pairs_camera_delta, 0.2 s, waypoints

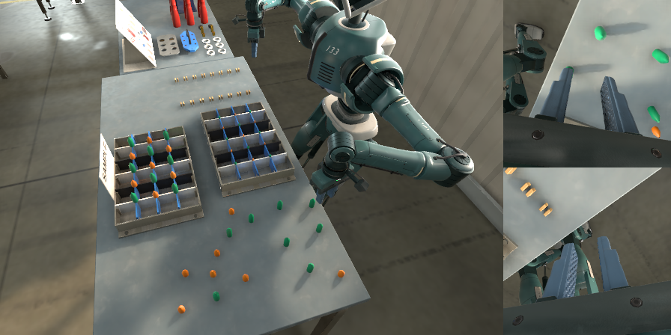R 12 -523 1394, 0 65 76, 12 -76 64, 24. L 218 85 908, 0 64 76, -86 39 -34, 32. Base. Camera 898, 0 -65 -76

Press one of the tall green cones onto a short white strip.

R: position x=+0 y=+0 z=+0 rotation rx=+0.0 ry=+0.0 rz=+0.0 | L: position x=+0 y=+0 z=+0 rotation rx=+0.0 ry=-0.1 rz=+0.1 | base forward=+3 left=-3 turn_left=-5.9
